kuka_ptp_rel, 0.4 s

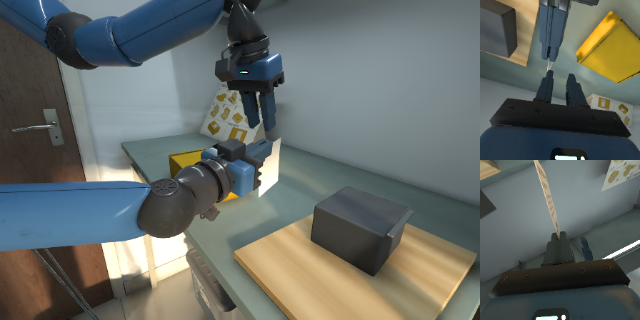R joints 19 -10 97 106 -39 -96, 563 -237 166, 94 32 13, -34 93 15, 4. L joints -46 51 57 -19 -100 61, 579 -205 212, 32 12 -94, -34 94 1, 28. Torso joints 802. Base. Camera 299 -582 298, 49 80 -34, 86 -52 1

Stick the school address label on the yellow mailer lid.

R: PTP_REL {A1 -2.66, A2 -1.15, A3 0.17, A4 2.37, A5 1.32, A6 -10.23}
R: GRIP(0.1)
L: PTP_REL {A1 0.15, A2 0.40, A3 -2.68, A4 0.12, A5 2.13, A6 0.99}
